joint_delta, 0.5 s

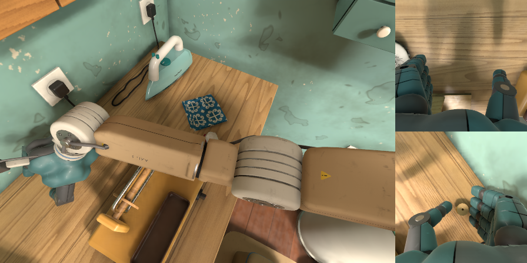R joints 61 4 36 -152 59 -139, 816 -46 53, 48 39 -79, 79 -59 19, 44, tips 0 -36 179, 43 34 183, 14 34 183, -14 34 183, -43 34 183. L joints 51 16 65 18 -111 98, 660 241 78, 2 0 -100, -1 -100 0, 156, tips 0 97 180, 43 -93 183, 14 -93 183, -14 -93 183, -43 -93 183. Torso joints 498. Camera 443 -73 558, 17 -48 -86, -89 -44 7

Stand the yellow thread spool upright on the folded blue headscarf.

R501499494500495498498t500502501i500497500m500497500r500497500l500497500 L500500499500500500500
